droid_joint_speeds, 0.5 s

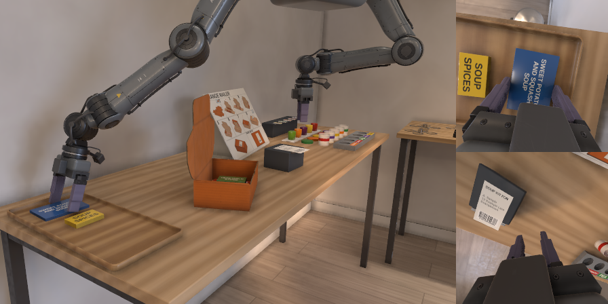R joints -36 16 -18 126 -29 -86 -5, 177 -159 178, 0 -1 -100, 85 -53 0, 34. L joints -1 28 45 36 -6 -46 63, 171 751 22, -9 31 -95, 96 27 0, 84. Torso joints 730. Base. Camera -834 949 402, 78 -57 -24, -59 -81 2

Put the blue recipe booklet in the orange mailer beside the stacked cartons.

[0.00, 0.00, 0.00, 0.00, 0.00, 0.00, 0.00, 0.64, -0.15, -0.11, 0.11, 0.44, -0.07, -0.27, 0.03, 0.16, 0.000, 0.000, 0.000, 0.000]
